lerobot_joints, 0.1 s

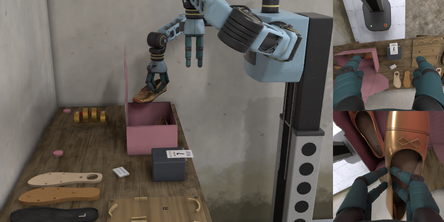R joints 102 56 -115 107 -89 74 -107, 459 -251 181, 0 -1 -100, 91 -41 0, 3, tips 19 -9 130, 19 10 131, -19 11 131, -19 -8 130. L joints 110 52 -79 124 116 -105 -17, 342 157 403, 0 0 -100, 6 100 0, 112, tips 19 66 131, 19 -66 131, -19 -66 131, -19 66 131. Torso joints 774. Base. Camera 473 1457 677, -3 -94 -33, -100 3 0
{"right_j1.pos": 101.5, "right_j2.pos": 56.2, "right_j3.pos": -115.2, "right_j4.pos": 106.6, "right_j5.pos": -88.6, "right_j6.pos": 73.5, "right_j7.pos": -106.7, "right_grip.pos": 3, "right_thumb_x.pos": 18.7, "right_thumb_y.pos": -8.6, "right_thumb_z.pos": 130.4, "right_index_x.pos": 18.6, "right_index_y.pos": 10.4, "right_index_z.pos": 131.0, "right_middle_x.pos": -18.6, "right_middle_y.pos": 10.8, "right_middle_z.pos": 130.7, "right_ring_x.pos": -18.6, "right_ring_y.pos": -8.4, "right_ring_z.pos": 130.3, "left_j1.pos": 109.6, "left_j2.pos": 51.9, "left_j3.pos": -78.5, "left_j4.pos": 124.3, "left_j5.pos": 115.6, "left_j6.pos": -104.7, "left_j7.pos": -16.5, "left_grip.pos": 100, "left_thumb_x.pos": 18.6, "left_thumb_y.pos": 66.1, "left_thumb_z.pos": 131.1, "left_index_x.pos": 18.6, "left_index_y.pos": -66.0, "left_index_z.pos": 131.1, "left_middle_x.pos": -18.6, "left_middle_y.pos": -66.0, "left_middle_z.pos": 131.1, "left_ring_x.pos": -18.6, "left_ring_y.pos": 66.1, "left_ring_z.pos": 131.1, "t1.pos": 773.6, "forward.pos": 0.0, "left.pos": 0.0, "turn_left.pos": 0.0}

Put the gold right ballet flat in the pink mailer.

{"right_j1.pos": 99.6, "right_j2.pos": 42.4, "right_j3.pos": -113.7, "right_j4.pos": 100.0, "right_j5.pos": -85.8, "right_j6.pos": 71.7, "right_j7.pos": -117.8, "right_grip.pos": 0, "right_thumb_x.pos": 18.6, "right_thumb_y.pos": 3.0, "right_thumb_z.pos": 125.4, "right_index_x.pos": 18.6, "right_index_y.pos": -9.0, "right_index_z.pos": 121.3, "right_middle_x.pos": -18.6, "right_middle_y.pos": -8.0, "right_middle_z.pos": 121.8, "right_ring_x.pos": -18.6, "right_ring_y.pos": 7.9, "right_ring_z.pos": 121.9, "left_j1.pos": 109.7, "left_j2.pos": 52.0, "left_j3.pos": -78.4, "left_j4.pos": 124.3, "left_j5.pos": 115.8, "left_j6.pos": -104.8, "left_j7.pos": -16.5, "left_grip.pos": 100, "left_thumb_x.pos": 18.6, "left_thumb_y.pos": 66.1, "left_thumb_z.pos": 131.0, "left_index_x.pos": 18.6, "left_index_y.pos": -66.1, "left_index_z.pos": 131.0, "left_middle_x.pos": -18.6, "left_middle_y.pos": -66.1, "left_middle_z.pos": 131.0, "left_ring_x.pos": -18.6, "left_ring_y.pos": 66.1, "left_ring_z.pos": 131.0, "t1.pos": 772.8, "forward.pos": 0.0, "left.pos": 0.1, "turn_left.pos": 0.0}
